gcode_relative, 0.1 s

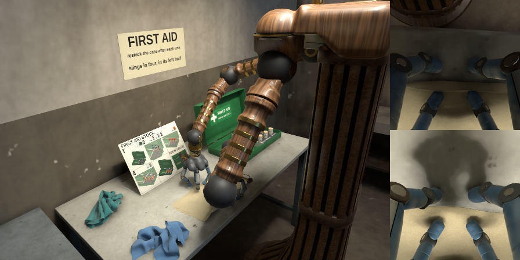R 528 136 818, 0 1 -100, -74 -67 0, 60, tips 0 -40 179, 40 0 179, 1 40 179, -39 0 178. L 313 147 818, 0 0 -100, -67 74 0, 60, tips 0 40 179, 40 0 179, 0 -40 178, -40 0 179. Base. Camera -231 1122 1678, 56 -73 -40, -81 -59 -5

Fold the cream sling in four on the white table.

T1 G91 G1 X-0.1 Y0.1 Z-0.3 A0.0 B0.0 C0.0 S58.2
T1 M100 (thumb) 0.0 2.5 0.4
T1 M100 (index) -2.6 0.0 0.0
T1 M100 (middle) -0.8 -2.7 0.6
T1 M100 (ring) 2.9 -0.2 0.0
T2 G91 G1 X0.0 Y0.0 Z0.0 A0.0 B0.0 C0.0 S58.0
T2 M100 (thumb) 0.0 -2.5 0.0
T2 M100 (index) -2.5 0.0 0.0
T2 M100 (middle) 0.0 2.8 -0.4
T2 M100 (ring) 3.0 -0.4 -0.5
